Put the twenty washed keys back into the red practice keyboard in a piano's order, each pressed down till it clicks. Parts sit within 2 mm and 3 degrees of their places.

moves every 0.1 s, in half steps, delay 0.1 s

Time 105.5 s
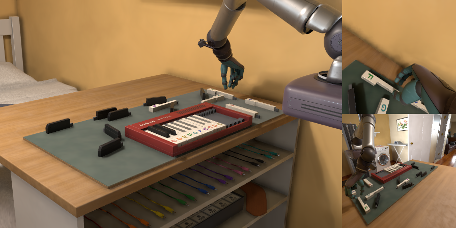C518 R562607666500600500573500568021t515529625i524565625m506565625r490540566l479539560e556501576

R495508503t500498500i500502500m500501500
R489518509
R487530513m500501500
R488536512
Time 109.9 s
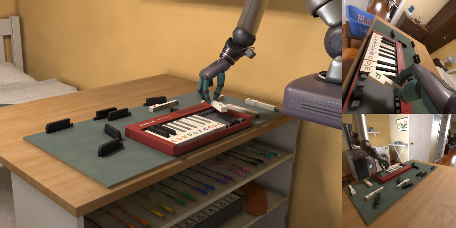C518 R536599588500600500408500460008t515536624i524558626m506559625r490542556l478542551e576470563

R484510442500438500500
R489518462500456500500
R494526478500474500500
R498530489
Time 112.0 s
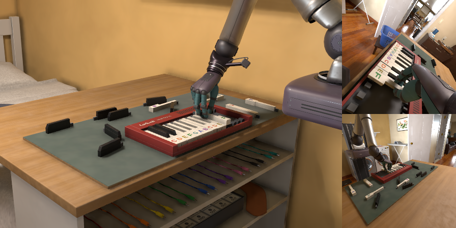C518 R532608579502600496430498429009t515534625i524558625m506558625r490543556l478542551e566480567

Rt500496499i500506500m500506500
Rt500496500i500506500m500507501r500500503l500498504
Rt500497500i499506500m500506501r500499504l500499503
Rr500499507l501498506
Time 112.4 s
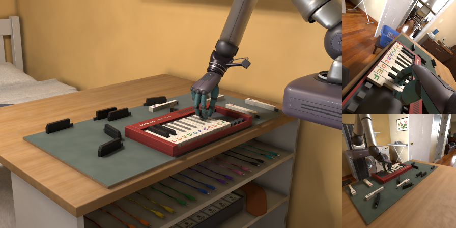C518 R532608579502600496430498429018t515530624i524563625m506563625r490542558l478541553e566480567

Ri500501500m501504501l500500503
Ri500499500r500499504l500500503
Ri500498500r500500502l500500502
Rr500500502
hold
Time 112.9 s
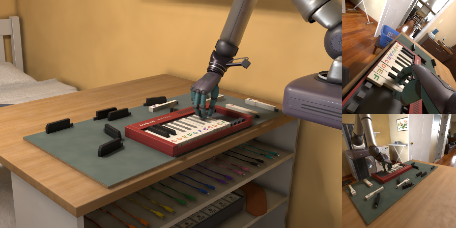C518 R532608579502600496430498429020t515529624i524564625m507565625r490540564l478540558e566480567

Rl501500501
Rm500503502r500500501
R500500500l500499501
R498500497501498502500m500502502
R494500494504498502500
R492502491507498503500
R492500491508498502500
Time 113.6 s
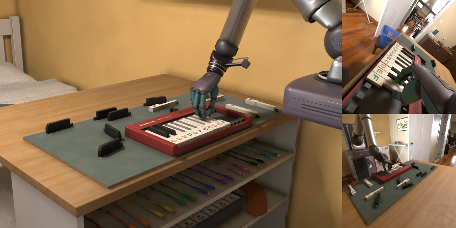C518 R532608579501600497430498428020t515529624i524564625m506564625r490540566l478539560e566480567

Rm500504502
R502494496t500505500i500496500m500496501
R512486500m500493499
R520482502t500505500i500495500m500492498
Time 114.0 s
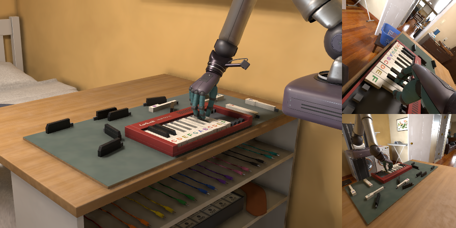C518 R531608578501600500431500428016t515531625i524562625m506563627r490540566l478539560e566479565

R529488501498500501500t500505500i500495500m500493499
R527498502t500505500i500495500
R520504502t500505500i500495500m500495500
R512512500t500505500i500495500m500495500
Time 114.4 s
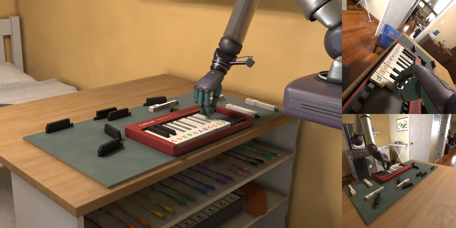C518 R535607578500600499431500428003t515538625i524556625m506555625r490540566l478539560e568477565

R506520499t500505500i500495500
R501526497t501504499i500497499m500498499
R501528497t501509497i499496498m499496498r500500498l501501498
R502530499i499497499r500500497l501501497
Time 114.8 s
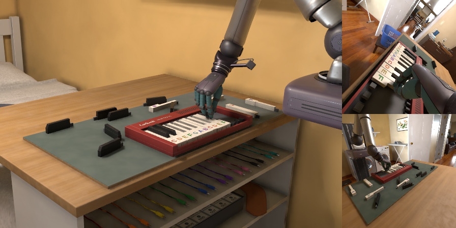C518 R535609578500600499431499428000t515541625i523551625m506550624r490540566l478539560e568478567

R503528501t500505498i500500501m500499500
Rt501510497i500499500m500498500r500500497l500500498
Rt502515495i499498499m500496498r500500497l500500498
Rl500500498
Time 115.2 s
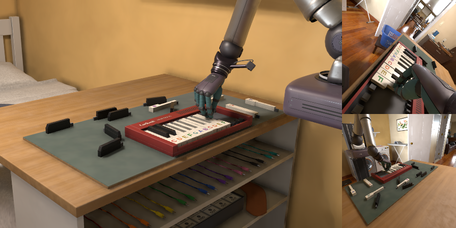C518 R534609577499600498431498428000t514540625i523547624m506548624r490540562l479540556e567479567

Rr500500497l501501498
Rl501501498
R504516507r499500497l500501498
R504500507m500497499
R504472511502504499500t502508497i501503501m500502500r499500500l500499500
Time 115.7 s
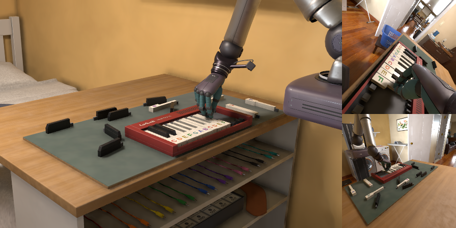C518 R535609577499600498431498428000t514541625i522548623m506548623r490540559l479541553e567479567

R505444520502510499500t501495499i501511501m500510501r500499503l501498503
R507436540500524500500t500486500i502514501m500513501r500500505l501497504
R513450565501540502500t500485501i501513501m500514501l500499506
R518474601500562500500r500500503l500501503
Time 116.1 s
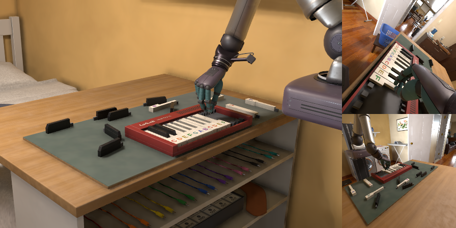C518 R535602580500600499427500432004t515538624i524558625m506557625r490539561l479539555e570474564

R521488629500578500500i499504500r500500502l500501503e528502532
R523496647502590499500r500500502e527508537
R525498655502596499500e522512536
R525498660503598501500r500500502
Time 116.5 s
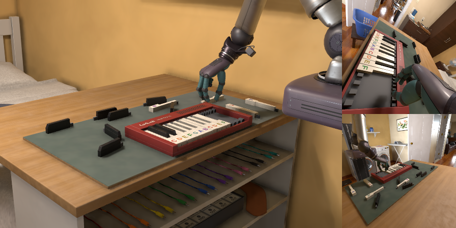C518 R538599600500600499406500466023t515528625i524566626m506566625r490540565l479539559e575474568

R526498661503600501500
R525500660503598501500
R524500653502596499500
R521504637503584501500
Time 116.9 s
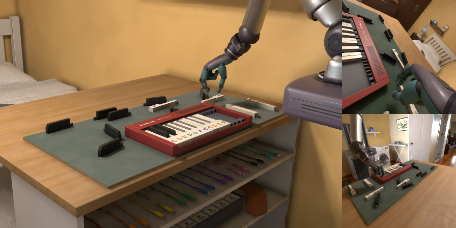C518 R542599627500600499403500523024t515527625i523567626m506566625r490540566l479539560e576476573

R517510614503570501500
R512520579503550501500
R505528548502532499500
R503532524502516499500
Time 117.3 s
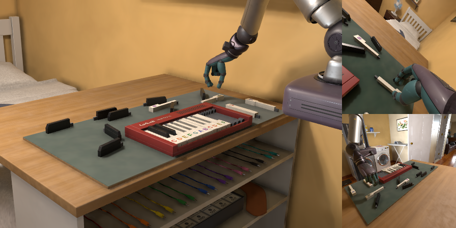C518 R545601647500600499421500562024t515527625i523567626m506566625r490540566l479539560e574482577

R501530509
R501522502
R502514499
hold
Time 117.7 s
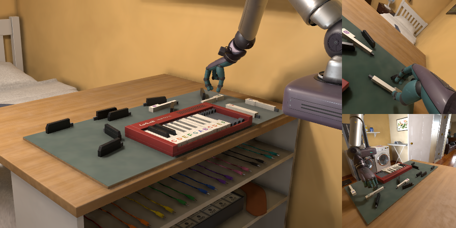C518 R545606650501600500426501567024t515527625i523567626m506566625r490540566l479539560e572486579

hold
hold
hold
R496510493
R490520487
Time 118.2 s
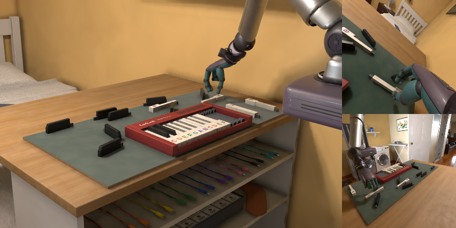C518 R545607650501600500426500567024t515527625i523567626m506566625r490540566l479539560e572486580

R488530484499500503500
R489536486
R494534490
R496528493t500506500i500495500m500495500
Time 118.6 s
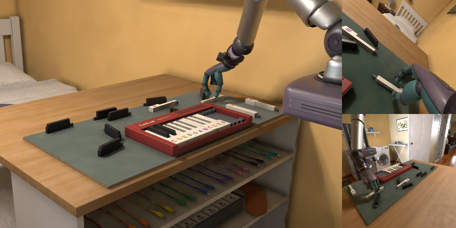C518 R543611648500600500426500567024t515527625i523567626m506566625r490540566l479539560e571488581

R500520496
Rt500506500i500494500m500495500
R502506499t500506500i500494500m500495500
Rt500505500i500494500m500495500
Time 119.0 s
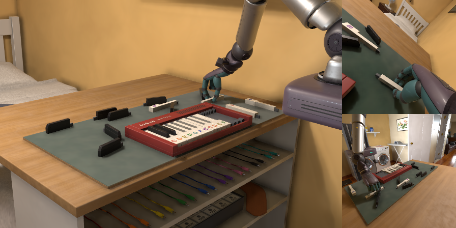C518 R543615648499600500426500567014t515533625i523562626m506561625r490540566l479539560e570491582

Rt500501500i500494500m500495500
Rt500505498i500498499m500499499r500501499l500500499
Rt501510496i499496498m500497498r500501498l500500498
Rt501516494i499495497m500496497r500500497l501500497
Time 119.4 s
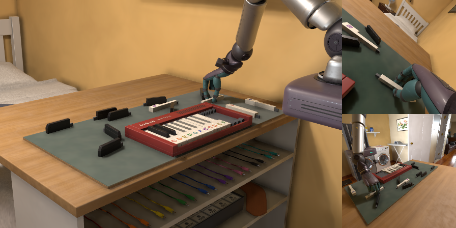C518 R543615648499600500426500567009t515534625i524558626m506558626r490540566l479539560e570491582

Rr500500497
Rt501513496i499493498m499494498r500500497l501501497
Rr500500497
Rr500500497l500500498
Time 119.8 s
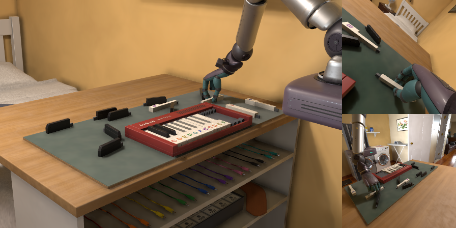C518 R543616648499600500426500567008t515536624i524559625m506559625r490540563l479539557e570491582

Rm500494497r500500497l500500498
hold
R502492499r500501497l500501498
R502480499
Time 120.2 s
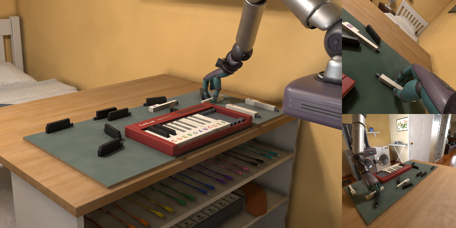C518 R543616648499600500426500567008t515536624i524558626m506558625r490540559l479540554e570491582

R501454497500502500500
R501422495500504500500r500501499l500501498
R500412481502512499500
R500422461500526500500
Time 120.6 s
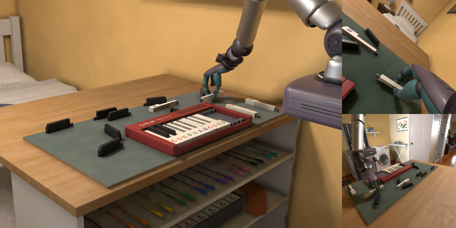C518 R543610647499600500426500568008t515536624i524558626m506558625r490541557l478541552e572487580

R497450432500544500500r499501499e473446411
R497474406500562500500e435464383
R498492387499574498500e407484353
R500498374499582498500
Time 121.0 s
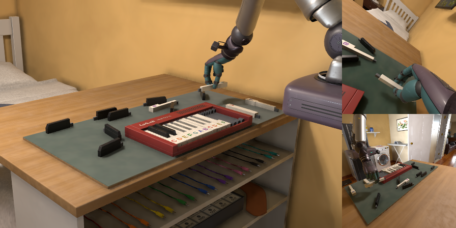C518 R542599638499600500443499582008t515536624i524558626m506558625r490542556l478542551e568477566

R501498369499588498500
R500498360502596499500
R499500349502602499500
R497500346499604498500
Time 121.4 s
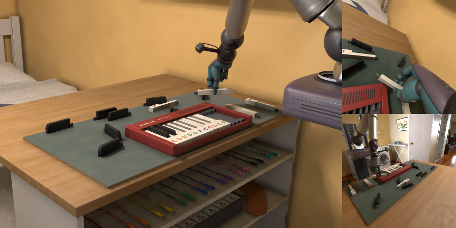C518 R542599617499600500489500599008t515536624i524558626m506558625r490542556l478542551e554477537

R498500348499602498500e495510379
R499502366499592498500e500508414
R498504384499578498500
R498512415499558498500
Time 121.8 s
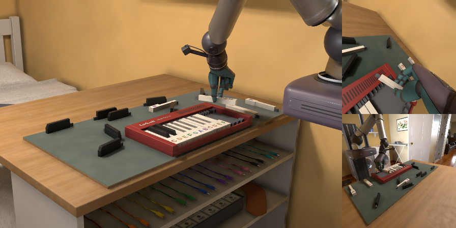C518 R541599592499600500546500589008t515536624i524558626m506558625r490542556l478542551e551479514

R498522443499540498500
R500530469
R502532485497510499500
R504526495
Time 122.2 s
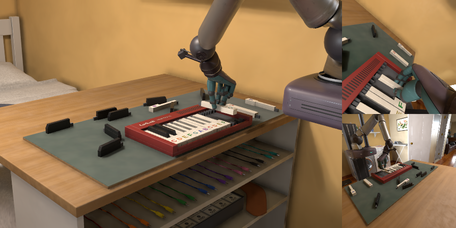C518 R540602581500600501568499573008t515536624i524558626m506558625r490542556l478542551e550482509

R502516499
R503508501t502513496i498493497
R502504499
hold
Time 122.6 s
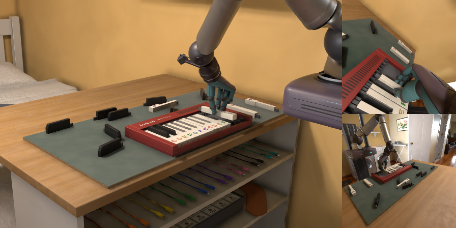C518 R541606580500600500569500572008t515536624i524558626m506558625r490542556l478542551e548484509

hold
hold
R500500504501502502500
R498500508
R498504508498502501500
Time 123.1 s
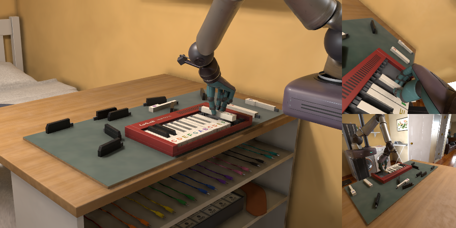C518 R540606580500600500570500572008t515536624i523558625m506558625r490542556l478542551e547485509

R499506505495502496500
R499510503493502492500
R499512503493500492500
R501514502
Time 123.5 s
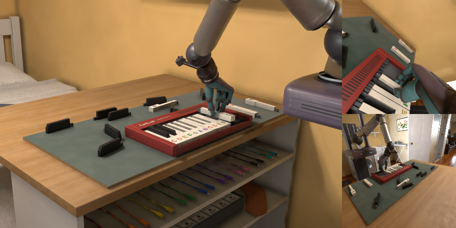C518 R540607581502600497570500571008t515536624i523558625m506558625r490542556l478542551e546486512

R503512501500500500500
R504510500
R503506498t502510497i499495498m500496498
R503502501501500502500t501503499i500498499m500499499
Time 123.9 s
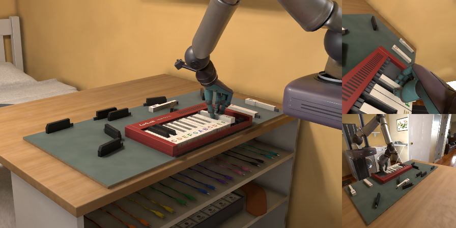C518 R540610581503600497570500571008t515536624i523558625m506558625r490542556l478542551e545488513

Rt500499500i500501500m500501500
R503500501t500497500i500503500m500503500
Rt500496500i500504500m500504500
Rt500496500
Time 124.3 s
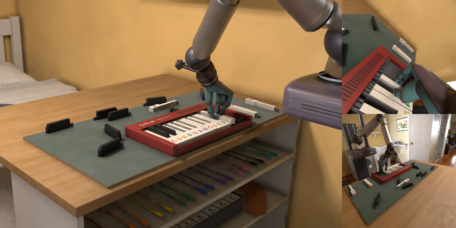C518 R540610581503600497570500571012t515534624i524561625m507561625r490542556l478542551e544488513

Rt500496500i500502500
Rt500495500
Rt500495501
Rt500494501
hold
Rt499493501
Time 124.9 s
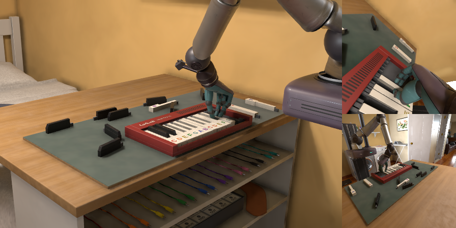C518 R540610581503600497570500571015t516533623i524563625m507563625r490542556l478542551e544488513

Rt499493502
Rt499492502
hold
Rt499492502
R499492498t499491502
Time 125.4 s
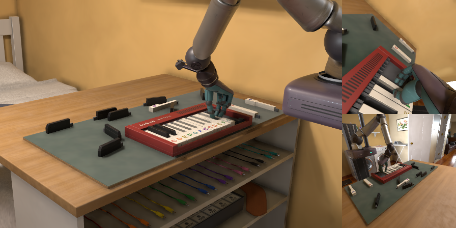C518 R540610582503600497570500571016t516532624i524563625m507563625r490542556l478542551e544488513

R499482498
R498476497t499502500i500496500m500496500r500498510l501497509
R495478496502498503500t500505500
R494486494t500507499i500495500m500496500
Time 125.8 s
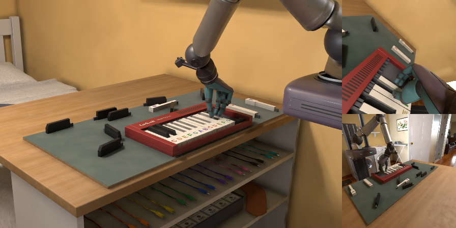C518 R539607581502600497570500571016t515530625i524561625m507561625r490541561l479539555e545487512

R492492495505498504500t500506499i500495500m500496500
R493498497505498504500t500505500i500495500m500496500
R496504498i500495500m500496500
R500512500t500504500i500495500m500495500
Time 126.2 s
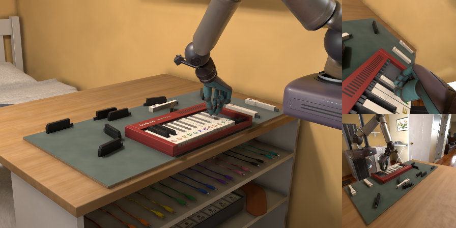C518 R538606580500600499569500572003t515538624i524555625m507556625r490540566l479539560e546486510

R503522501t500505500i500496500m500495500
R504526502t500502500i500499500m499500500
R507528503t500506498i499497499m499498499r500500499l500501499
R505530501r500500497l500501498
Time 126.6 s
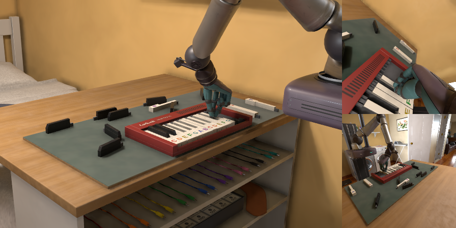C518 R538609581500600500569500572000t515540625i523549625m506552625r490540566l479539560e545487510

Rm500499500l501500497
Ri501502501r500500497l501500497
Rt503511497i500501501m500499500r500501497
Rt503516495i500499500m500497499r500500497l500500498
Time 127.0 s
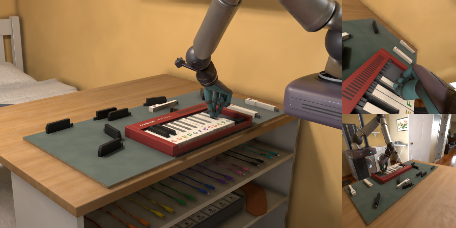C518 R538609582500600501569500572000t513540625i522546623m506550623r490540563l479539556e545488510

Rr500500497l500500498
R501524495r500501497l500501498
R501514495r500501497l501501498
R501498495m500498499l500500498
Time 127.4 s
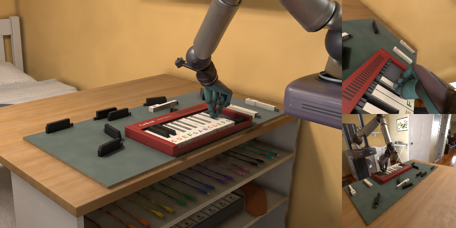C518 R538609582499600501569500572000t513541625i522545623m506549623r490541559l479540554e545488510

R504468500t503508497i500504501m500502500r500499501l501499500
R515440510t502495499i501511502m500510501r500499504l500500503
R536434530t501486500i501515501m500514501l500499504
R561452547t501485501m500513501
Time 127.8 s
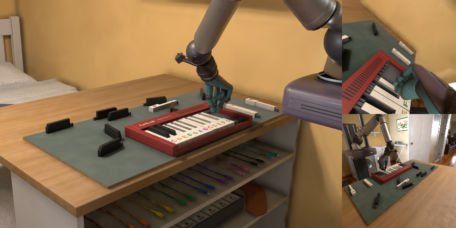C518 R539603582500600500569500572000t515541623i523554626m506556624r490540561l479540555e547485510

R587476572500502500500t500489501i500509500r500500502l500500502
R605490591r500500502l501500502e506484569
R619496601500504500500r500500502
R626500606r500500502l500500502
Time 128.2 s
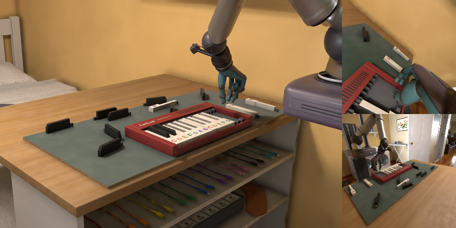C518 R553599594500600500570500572023t515528625i524565626m506566625r490540563l479539558e551479516

R629500607r500500502l500500502
R629500607r500500502
R629498607502502499500
R625500605
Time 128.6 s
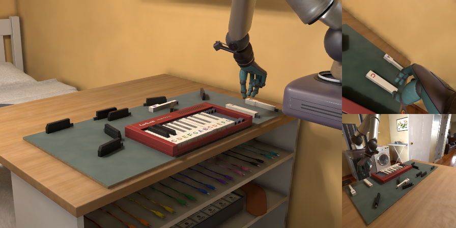C518 R574599613500600499571501571024t515527625i524566626m506566625r490540566l479539560e552479533

R613504596502504499500
R598510581
R572520557
R545528536
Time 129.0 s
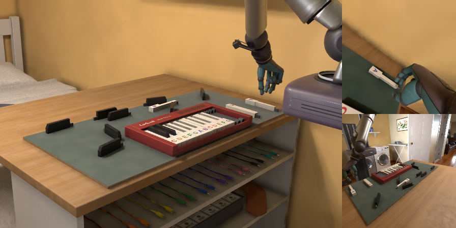C518 R592600628500600500572500570024t515527625i524566626m506566625r490540566l479539560e556480552

R524532516
R510532506
R503524501
R502516499
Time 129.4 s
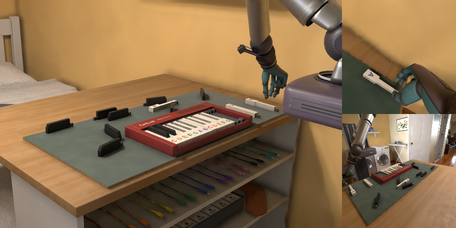C518 R596605632501600500572500570024t515527625i524566626m506566625r490540566l479539560e556485559

hold
hold
R502500499
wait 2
R497508507
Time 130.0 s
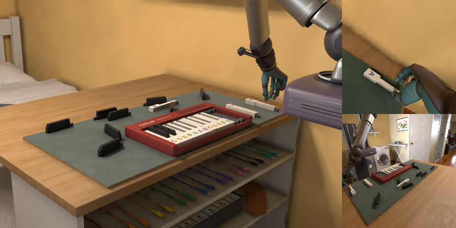C518 R596607632500600500572500569024t515527625i524566626m506566625r490540566l479539560e555487560

R491518512499502503500
R489530516
R489536513
R493534509
